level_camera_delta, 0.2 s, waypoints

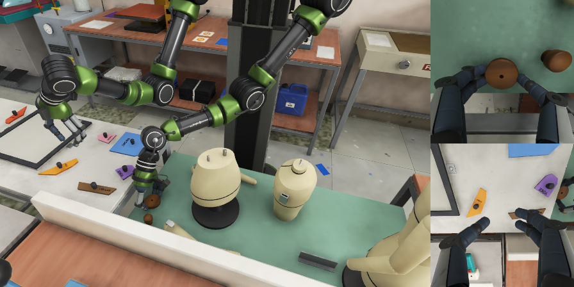R -457 514 617, 0 100 0, 97 0 -24, 42, tips 0 -30 145, 12 29 146, -12 29 146. L -218 725 542, 0 100 0, -41 0 -91, 49, tips 0 33 145, 12 -34 146, -12 -32 146. Base. Camera 742, 0 65 76, 100 -1 0

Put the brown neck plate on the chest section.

R511504489500500500501t500499500i500500500m500500500 L503485493500500500485t500487498i500513498m500511498 B500500500
